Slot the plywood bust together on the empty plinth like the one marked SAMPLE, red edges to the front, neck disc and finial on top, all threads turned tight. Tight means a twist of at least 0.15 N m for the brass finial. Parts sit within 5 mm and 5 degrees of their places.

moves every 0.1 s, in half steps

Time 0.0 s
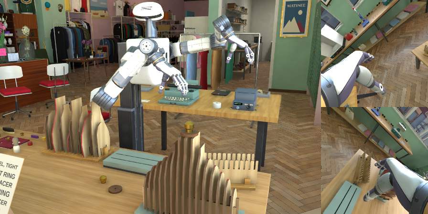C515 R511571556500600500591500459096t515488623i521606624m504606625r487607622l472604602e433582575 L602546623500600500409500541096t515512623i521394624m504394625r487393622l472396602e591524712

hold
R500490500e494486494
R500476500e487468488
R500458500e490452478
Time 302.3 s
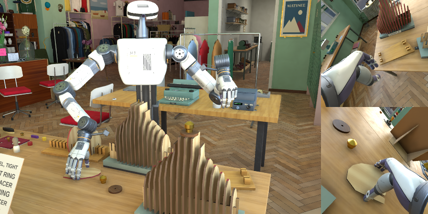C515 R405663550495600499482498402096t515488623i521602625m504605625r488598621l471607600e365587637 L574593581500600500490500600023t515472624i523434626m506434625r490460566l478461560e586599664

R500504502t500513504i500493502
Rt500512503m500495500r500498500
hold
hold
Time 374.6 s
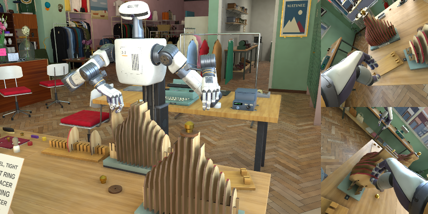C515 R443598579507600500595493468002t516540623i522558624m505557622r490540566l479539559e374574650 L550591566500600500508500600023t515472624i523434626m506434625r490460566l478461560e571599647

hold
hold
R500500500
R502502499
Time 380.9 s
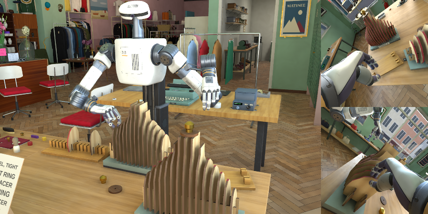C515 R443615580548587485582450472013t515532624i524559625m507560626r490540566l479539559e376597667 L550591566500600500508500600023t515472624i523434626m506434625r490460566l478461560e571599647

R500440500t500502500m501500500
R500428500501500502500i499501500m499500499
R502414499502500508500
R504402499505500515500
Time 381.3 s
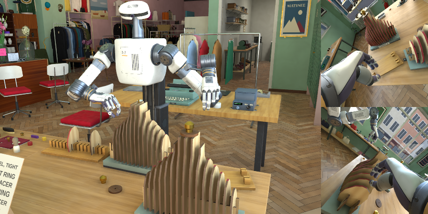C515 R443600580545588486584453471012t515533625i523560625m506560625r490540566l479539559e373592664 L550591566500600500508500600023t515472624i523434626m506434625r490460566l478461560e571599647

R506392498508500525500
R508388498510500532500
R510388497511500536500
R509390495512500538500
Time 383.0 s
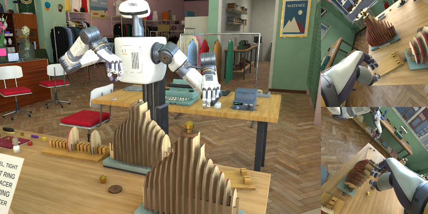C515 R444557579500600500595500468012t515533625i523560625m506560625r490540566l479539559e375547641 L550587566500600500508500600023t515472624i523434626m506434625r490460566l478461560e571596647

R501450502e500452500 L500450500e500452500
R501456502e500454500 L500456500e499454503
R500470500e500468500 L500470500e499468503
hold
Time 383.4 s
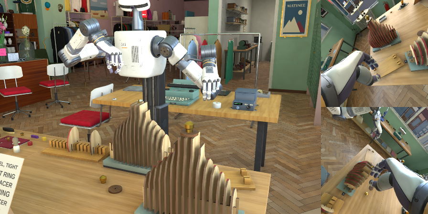C515 R444549579500600500595500468012t515533625i523560625m506560625r490540566l479539559e375538641 L550580566500600500508500600023t515472624i523434626m506434625r490460566l478461560e571587647

L500498500
hold
hold
hold
B500500501
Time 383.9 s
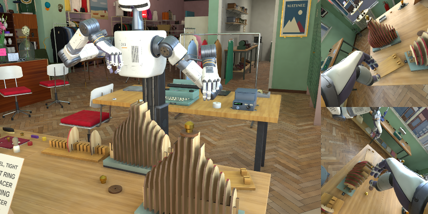C515 R444550579500600500595500468012t515533625i523560625m506560625r490540566l479539559e375538641 L550580566500600500508500600023t515472624i523434626m506434625r490460566l478461560e571587647

B500499508
B500498519
R502498499 B501497531
B501497543
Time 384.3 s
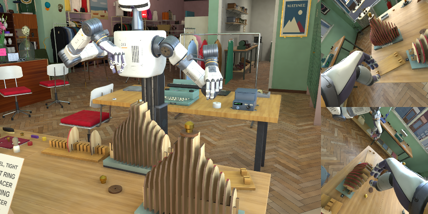C515 R449550578500600500596500472012t515533625i523560625m506560625r490540566l479539559e378538637 L555579570500600500504500600023t515472624i523434626m506434625r490460566l478461560e573587652

B500496554
B500495563
B500493570
B500493576
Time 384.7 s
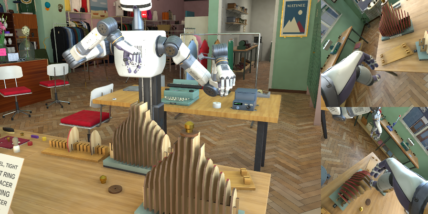C515 R469549577500600500599500489012t515533625i523560625m506560625r490540566l479539559e388538622 L575580587500600500486500599023t515472624i523434626m506434625r490460566l478461560e578587671

B500492580
B499493582
B498493582
B498493582
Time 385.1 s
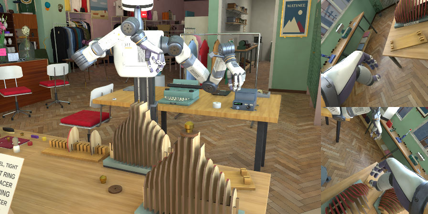C515 R494549581500600500599500513012t515533625i523560625m506560625r490540566l479539559e406538607 L595580615500600500464500593023t515472624i523434626m506434625r490460566l478461560e579587698

B498493578
B498494571
B498495564
B498496556
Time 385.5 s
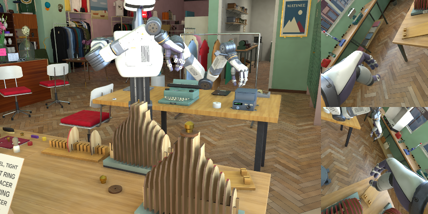C515 R517549590500600500594500533012t515533625i523560625m506560625r490540566l479539559e425538597 L608580645500600499445501584023t515472624i523434626m506434625r490460566l478461560e575587722

B498496546
B498497534
B498498522
B500500510
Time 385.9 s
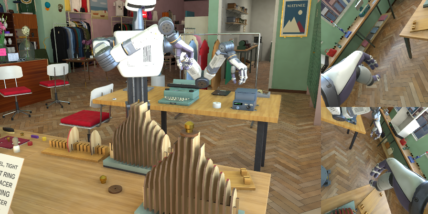C515 R527549597500600500590500543012t515533625i523560625m506560625r490540566l479539559e435538594 L612580661500600500437501577023t515472624i523434626m506434625r490460566l478461560e571587734

hold
hold
R501502498
hold
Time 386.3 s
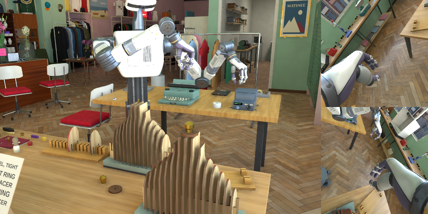C515 R528550597500600500590500543012t515533625i523560625m506560625r490540566l479539559e435538593 L612580661500600500436500577023t515472624i523434626m506434625r490460566l478461560e571587734

hold
hold
hold
hold
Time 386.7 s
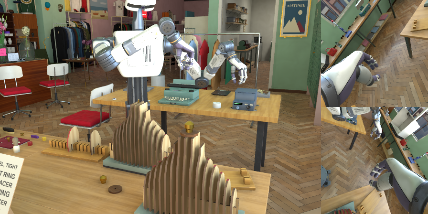C515 R527549597500600500590500543012t515533625i523560625m506560625r490540566l479539559e435538593 L612580662500600500436500577023t515472624i523434626m506434625r490460566l478461560e571587734

hold
hold
R490506502t500497500i500503500m500503500
R478514504500502500500
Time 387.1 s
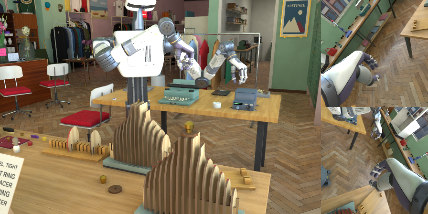C515 R526550598500600500590500543015t515532625i523562625m506562625r490540566l479539559e435538593 L612580662500600500436500577023t515472624i523434626m506434625r490460566l478461560e571587734

R458526508500506500500
R438534511500510500500
R419546513500512500500
R410552515500512500500
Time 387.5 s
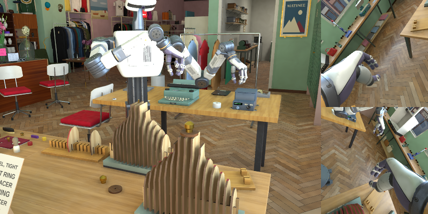C515 R513558600500600500593500537018t515530625i523563625m506563625r490540566l479539559e422546592 L612580662500600500436500577023t515472624i523434626m506434625r490460566l478461560e571587734

R405556515500512500500
R403556514502512501500
R402554511502514501500
R402554504502514501500
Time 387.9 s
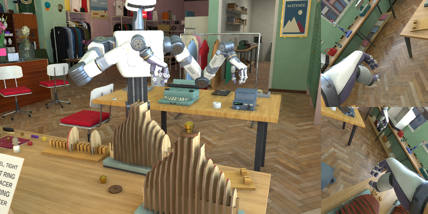C515 R494569602500600500596500528018t515530625i523563625m506563625r490540566l479539559e401556595 L612580662500600500436500577023t515472624i523434626m506434625r490460566l478461560e571587734

R400552499502514501500
R399550492500514500500
R398546485499514502500
R398544480499516502500
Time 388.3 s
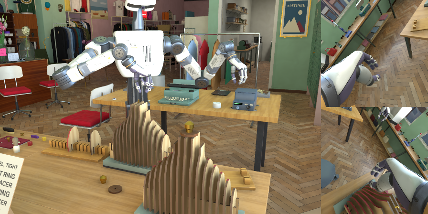C515 R473579600500600500598500518018t515530625i523563625m506563625r490540566l479539559e378561605 L612580662500600500436500577023t515472624i523434626m506434625r490460566l478461560e571587734

R400542476502516501500e393494562
R400542472502516501500
R399540469500516500500
R399540469500516500500
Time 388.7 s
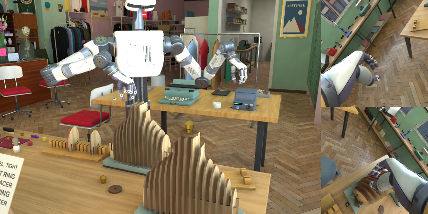C515 R453587595500600500600500506018t515530625i523563625m506563625r490540566l479539559e358559618 L612580662500600500436500577023t515472624i523434626m506434625r490460566l478461560e571587734

R399540469500516500500
R401542470499516502500
R405540475499516502500
R411540482500518500500
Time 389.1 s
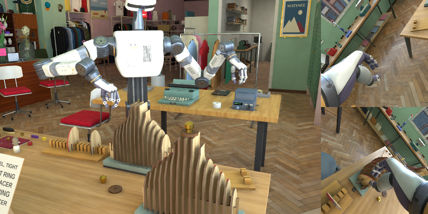C515 R433595589500600500600500495018t515530625i523563625m506563625r490540566l479539559e343553632 L612580662500600500436500577023t515472624i523434626m506434625r490460566l478461560e571587734

R418540494500518500500
R425544507500518500500
R433544522500518500500
R443544534500520500500
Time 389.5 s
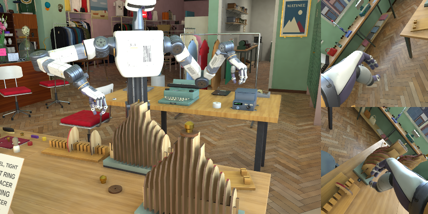C515 R418604591501600500598499482018t515530625i523563625m506563625r490540566l479539559e335544645 L612580662500600500436500577023t515472624i523434626m506434625r490460566l478461560e571587734

R452546545499520502500
R460548554500520500500
R469550552500516500500
R478550543500512500500
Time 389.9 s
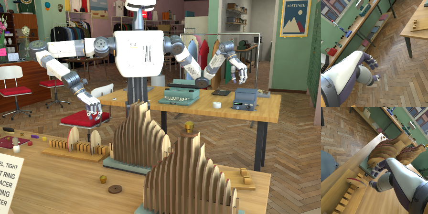C515 R411614601500600500595500470018t515530625i523563625m506563625r490540566l479539559e330531653 L612580662500600500436500577023t515472624i523434626m506434625r490460566l478461560e571587734

R488544528
R495532513500504500500
R498516504
hold
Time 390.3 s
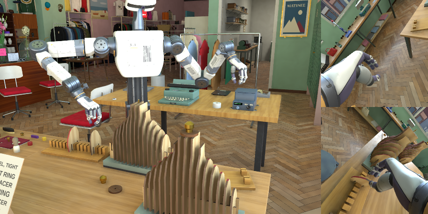C515 R410619604500600500595500467018t515530625i523563625m506563625r490540566l479539559e330531654 L612580662500600500436500577023t515472624i523434626m506434625r490460566l478461560e571587734

hold
R502500501
hold
hold
hold
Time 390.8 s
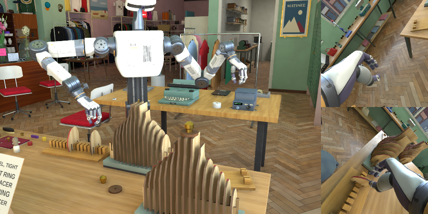C515 R410619604500600500595500467018t515530625i523563625m506563625r490540566l479539559e330531654 L612580662500600500436500577023t515472624i523434626m506434625r490460566l478461560e571587734

R500520500
R501538498
R501550498502500501500
R499546497
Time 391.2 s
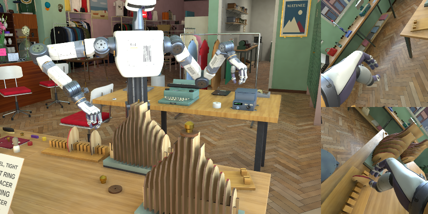C515 R410627604500600500595500467018t515530625i523563625m506563625r490540566l479539559e331536652 L612580662500600500436500577023t515472624i523434626m506434625r490460566l478461560e571587734

R498542499
R499536502
R499522502
hold
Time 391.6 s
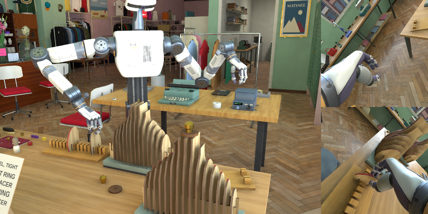C515 R410633604500600500595500467018t515530625i523563625m506563625r490540566l479539559e332541652 L612580662500600500436500577023t515472624i523434626m506434625r490460566l478461560e571587734

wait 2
R501500498
Rt500502501i499498500m499498500
Rt500503500m499497499
Rt500504500i499498500
Rt501506499i499498500m499497499
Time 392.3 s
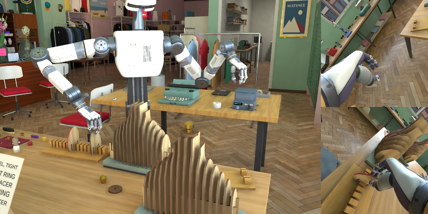C515 R410633604500600500595500467013t515533625i522561625m505561625r490540566l479539559e332541651 L612580662500600500436500577023t515472624i523434626m506434625r490460566l478461560e571587734

Rt501506499i499498500m499497500
Rt501506499i499498500m499497500
Rt501506499i500497499m499497499
Rt501505499i500497499m500496499
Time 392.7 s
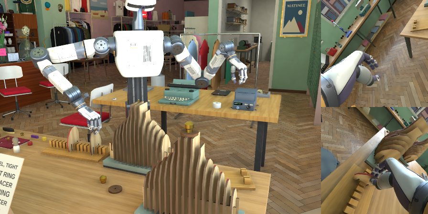C515 R410633604500600500595500467004t516539624i521559625m504558625r490540566l479539559e332541651 L612580662500600500436500577023t515472624i523434626m506434625r490460566l478461560e571587734

Rt501506498i500497499m500496498
Rt500507498
Rt500508498m500496498
Rt499508498
hold
Rt499508497m501496498
R500498500
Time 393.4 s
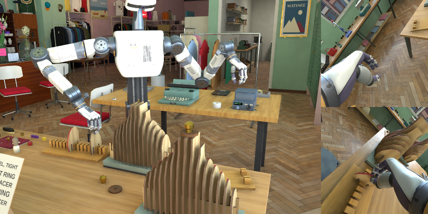C515 R410633604500600500595500467002t515541624i522558625m504557624r490540566l479539559e332541651 L612580662500600500436500577023t515472624i523434626m506434625r490460566l478461560e571587734

R500492500
R500480500
R498466499
R498456495
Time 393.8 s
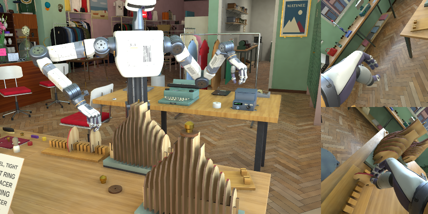C515 R410628604500600500595500467002t515541624i522559625m504557624r490540566l479539559e331538652 L612580662500600500436500577023t515472624i523434626m506434625r490460566l478461560e571587734

R497446487
R494444477
R490446462
R491452446
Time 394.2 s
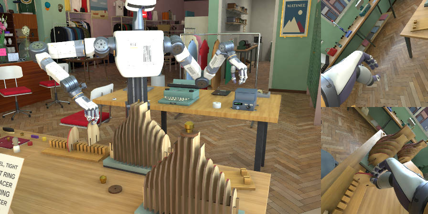C515 R408617598500600500595500467002t515541624i522559625m504557624r490540566l479539559e330533653 L612580662500600500436500577023t515472624i523434626m506434625r490460566l478461560e571587734

R495456435
R504456426
R513458421
R527456420e523552454
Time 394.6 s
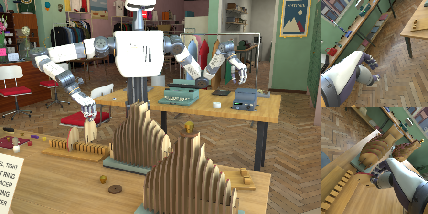C515 R410608583500600500595500467002t515541624i522559625m504557624r490540566l479539559e332540648 L612580662500600500436500577023t515472624i523434626m506434625r490460566l478461560e571587734

R539456419e534556441
R548454419
R557458419
R563458420
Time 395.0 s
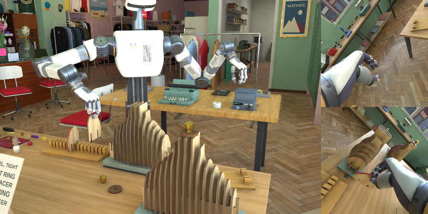C515 R420599567500600501595500468002t515541624i522559625m504557624r490540566l479539559e341551635 L612580662500600500436500577023t515472624i523434626m506434625r490460566l478461560e571587734

R569456421
R568456422
R570456423
R570456423500500500500
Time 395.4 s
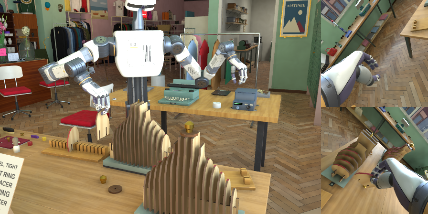C515 R433591551500600501595500468002t515541624i522559625m504557624r490540566l479539559e356557619 L612580662500600500436500577023t515472624i523434626m506434625r490460566l478461560e571587734

R572456424
R569460430
R570464437
R570468446
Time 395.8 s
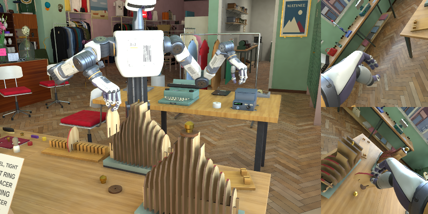C515 R448583537500600502595501468002t515541624i522559625m504557624r490540566l479539559e373555605 L612580662501600500436500577023t515472624i523434626m506434625r490460566l478461560e571587734

R573468454
R574472464e568472463
R578478474
R582480483
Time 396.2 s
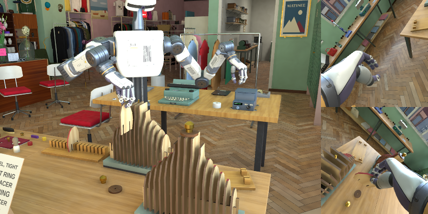C515 R463578530500600501595501468002t515541624i522559625m504557624r490540566l479539559e388550596 L612580662500600500436500577023t515472624i523434626m506434625r490460566l478461560e571587734

R584484493
R587488501500500500500
R589492511
R594496518
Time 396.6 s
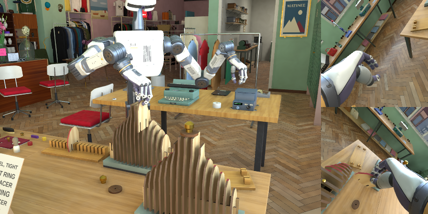C515 R481575531500600502595501468002t515541624i522559625m504557624r490540566l479539559e402548593 L612580662500600500436500577023t515472624i523434626m506434625r490460566l478461560e571587734

R597498526
R596504532
R588508533
R578516532e545500500
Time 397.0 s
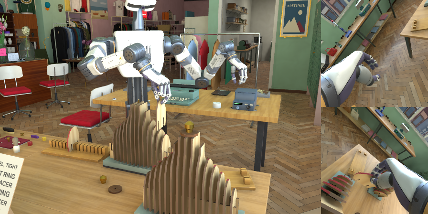C515 R499576537500600501595501468002t515541624i522559625m504557624r490540566l479539559e414548592 L612580662500600500436500577023t515472624i523434626m506434625r490460566l478461560e571587734

R566526533
R551538532503500499500
R537548530
R523556525500500500500
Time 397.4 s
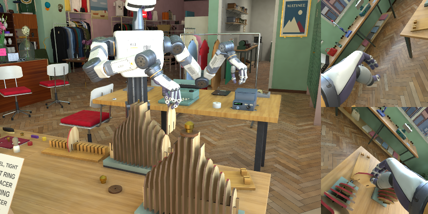C515 R509584543500600503595501468002t515541624i522559625m504557624r490540566l479539559e420551593 L612580662500600500436500577023t515472624i523434626m506434625r490460566l478461560e571587734

R513560522
R503566521
R495564520
R490558515
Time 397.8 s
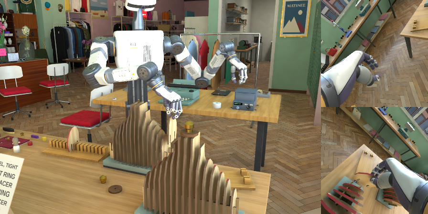C515 R509597547500600502595501468002t515541624i522559625m504557624r490540566l479539559e418558596 L612580662500600500436500577023t515472624i523434626m506434625r490460566l478461560e571587734

R492548512
R494536508502500501500
R497522505
R498510504
